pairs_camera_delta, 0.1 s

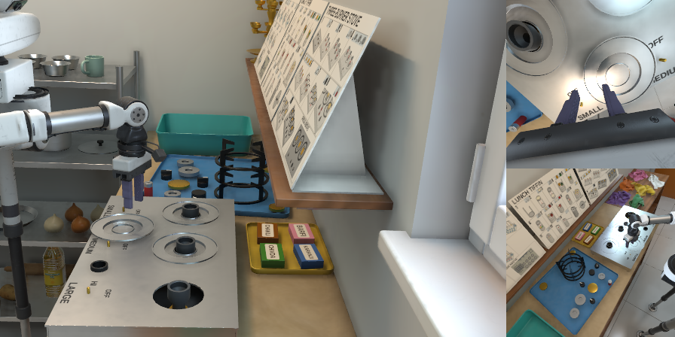R -296 78 1386, -4 95 32, -30 30 -91, 42. Base. Camera 667, 5 -94 -33

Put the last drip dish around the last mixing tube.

position x=+1 y=+11 z=+2 rotation rx=+0.5 ry=+0.5 rz=+0.3
